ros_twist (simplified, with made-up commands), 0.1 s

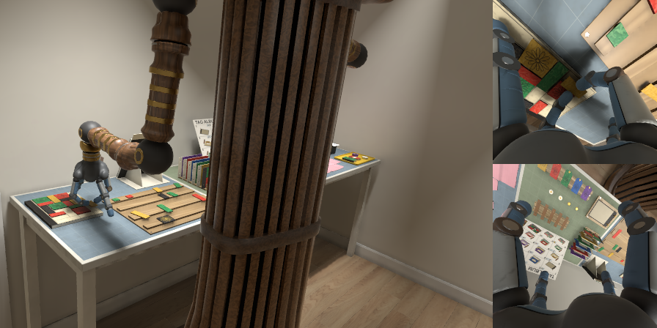R 534 -402 1246, 0 0 -100, 0 100 0, 195, tips 0 -110 179, 109 0 179, 0 109 179, -109 0 179. L 468 368 833, 0 0 -100, 25 -97 0, 18, tips 0 17 164, 138 0 165, 0 -20 163, -139 0 163. Base. Camera -936 681 1470, 77 -56 -29, -56 -82 11

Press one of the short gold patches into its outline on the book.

right_twist: {linear: {x: 0.000, y: 0.000, z: 0.000}, angular: {x: 0.00, y: 0.00, z: 0.00}}
right_gripper: {position: 0.195}
right_thumb: {thumb_x: 0.000, thumb_y: 0.000, thumb_z: 0.000}
right_index: {index_x: 0.000, index_y: 0.000, index_z: 0.000}
right_middle: {middle_x: 0.000, middle_y: 0.000, middle_z: 0.000}
right_ring: {ring_x: 0.000, ring_y: 0.000, ring_z: 0.000}
left_twist: {linear: {x: 0.003, y: -0.003, z: -0.041}, angular: {x: 0.00, y: 0.00, z: 0.00}}
left_gripper: {position: 0.002}
left_thumb: {thumb_x: 0.000, thumb_y: 0.000, thumb_z: 0.000}
left_index: {index_x: 0.000, index_y: 0.000, index_z: 0.000}
left_middle: {middle_x: 0.000, middle_y: 0.000, middle_z: 0.000}
left_ring: {ring_x: 0.000, ring_y: 0.000, ring_z: 0.000}
cmd_vel: {linear: {x: 0.000, y: 0.000}, angular: {z: 0.00}}
